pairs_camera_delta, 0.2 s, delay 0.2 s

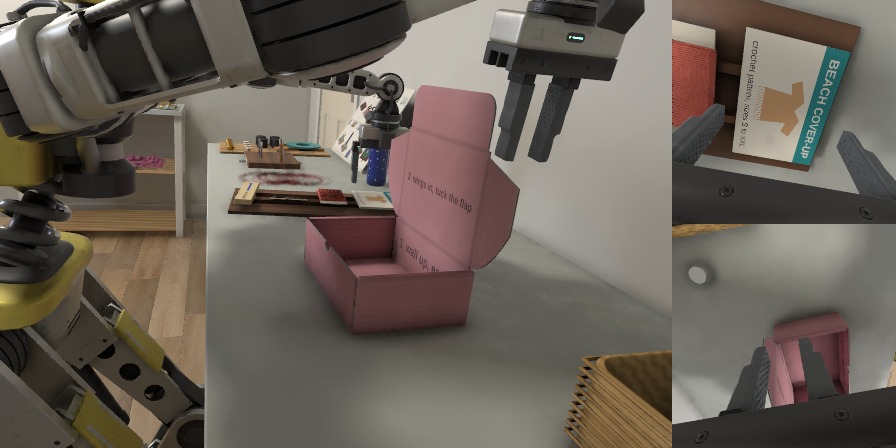R 187 -76 502, -13 90 42, -95 2 -32, 30. L 103 -106 1184, -7 95 30, 99 4 11, 110. Base. Camera 1098, 8 -95 -30

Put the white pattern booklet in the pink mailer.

R: position x=+0 y=+0 z=+0 | L: position x=-4 y=+31 z=+11 grip=-1 | base forward=+0 left=+0 turn_left=+0.0
